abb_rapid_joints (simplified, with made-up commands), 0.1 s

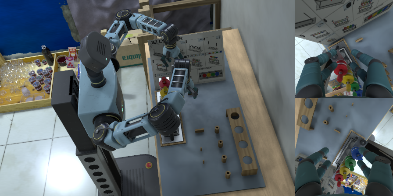R joints 121 15 -108 98 -61 78 45, 413 3 291, -1 0 -100, -87 -49 1, 70, tips 18 -43 131, 19 43 131, -19 43 131, -19 -43 131. L joints 71 74 -63 125 -90 100 19, 387 283 240, 0 0 -100, 86 -51 0, 33, tips 19 25 131, 19 -25 131, -19 -24 131, -19 25 131. Torso joints 741. Base. Camera 335 -988 1601, -6 62 -79, 99 -8 -14
T_ROB_R: MoveAbsJ [121.2,14.9,-108.5,97.6,-60.6,78.0,45.2], v10, fine, tool0;
T_ROB_R: g_MoveTo 69.8;
T_ROB_R: Set_thumb [18.4,-43.1,131.2];
T_ROB_R: Set_index [18.6,42.8,131.3];
T_ROB_R: Set_middle [-18.6,42.5,131.0];
T_ROB_R: Set_ring [-18.6,-42.7,131.0];
T_ROB_L: MoveAbsJ [71.0,73.7,-63.1,124.7,-89.5,100.2,19.5], v10, fine, tool0;
T_ROB_L: g_MoveTo 33.3;
T_ROB_L: Set_thumb [18.7,24.9,131.0];
T_ROB_L: Set_index [18.6,-24.6,131.1];
T_ROB_L: Set_middle [-18.6,-24.3,130.8];
T_ROB_L: Set_ring [-18.6,24.5,131.0];
Set_torso [741.3];
Set_base [0.0,0.0,0.0];

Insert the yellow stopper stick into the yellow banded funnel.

T_ROB_R: g_MoveTo 70.2;
T_ROB_R: Set_thumb [18.4,-43.4,131.2];
T_ROB_R: Set_index [18.6,43.5,131.0];
T_ROB_R: Set_middle [-18.6,43.5,130.6];
T_ROB_R: Set_ring [-18.6,-43.1,131.0];
T_ROB_L: MoveAbsJ [73.5,68.8,-62.3,119.2,-89.6,103.4,18.5], v300, fine, tool0;
T_ROB_L: g_MoveTo 69.0;
T_ROB_L: Set_thumb [18.7,42.6,130.9];
T_ROB_L: Set_index [18.6,-42.8,131.0];
T_ROB_L: Set_middle [-18.6,-43.2,130.7];
T_ROB_L: Set_ring [-18.6,42.6,130.9];
